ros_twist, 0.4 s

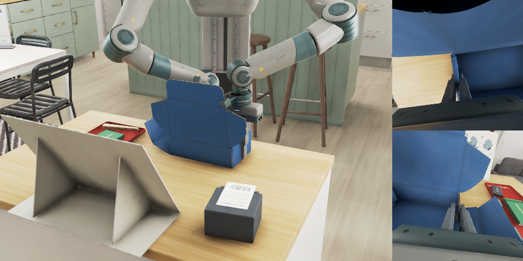R 526 -107 47, 82 -30 -48, -35 -94 0, 16. L 571 112 29, 1 3 -100, -35 -94 -3, 9. Base. Camera 1872 181 674, -90 -15 -40, -15 99 -2

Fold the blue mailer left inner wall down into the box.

right_twist: {linear: {x: -0.028, y: 0.044, z: 0.097}, angular: {x: 0.16, y: -0.02, z: 0.09}}
right_gripper: {position: 0.016}
left_twist: {linear: {x: 0.000, y: 0.000, z: 0.000}, angular: {x: 0.00, y: 0.00, z: 0.00}}
left_gripper: {position: 0.005}
cmd_vel: {linear: {x: 0.000, y: 0.000}, angular: {z: 0.000}}
